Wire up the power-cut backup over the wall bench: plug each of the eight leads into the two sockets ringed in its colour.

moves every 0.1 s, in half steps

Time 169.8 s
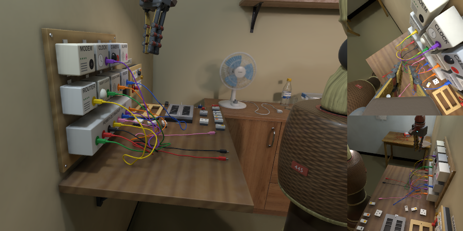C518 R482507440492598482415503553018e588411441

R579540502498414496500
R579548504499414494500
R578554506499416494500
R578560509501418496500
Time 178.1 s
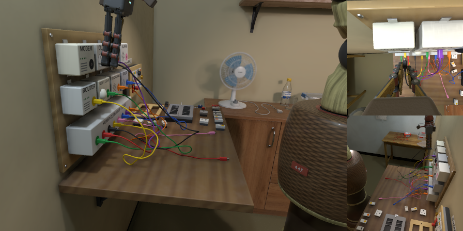C518 R456513412481598501508500600011e572422425

hold
hold
hold
R502504501502498527500
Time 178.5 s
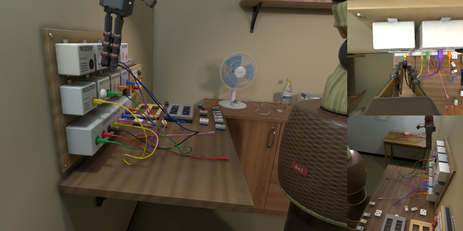C518 R456514412479598502508500600011e572422425

R502512501505496554500
R509510502504496561500e577450500
R506500499501498538500e537478500
R494498498499498514500
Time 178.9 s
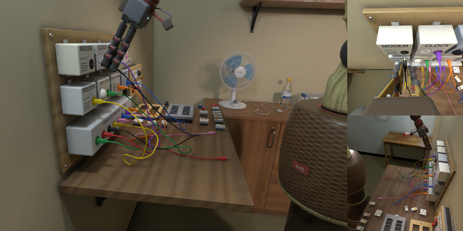C518 R457515413449586503507500600011e586413425

R481502498
R477502500500500500500
R480496503500500503500
R485490504501500506500
